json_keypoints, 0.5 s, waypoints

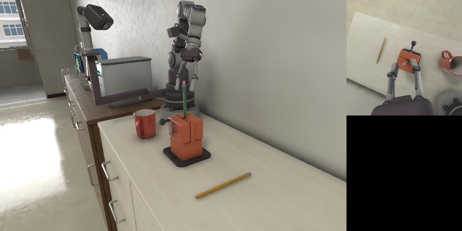R 299 -144 216, 25 -38 -89, -84 -55 0, 30. Camera 822 -458 357, -83 43 -35, 47 88 -5
{"arm": {"points": [269.1, -98.8, 323.5, 319.6, -130.2, 216.3, 277.4, -157.9, 216.4]}}

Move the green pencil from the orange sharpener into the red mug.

{"arm": {"points": [271.1, -102.5, 315.0, 309.2, -142.0, 207.8, 292.1, -153.3, 207.9]}}
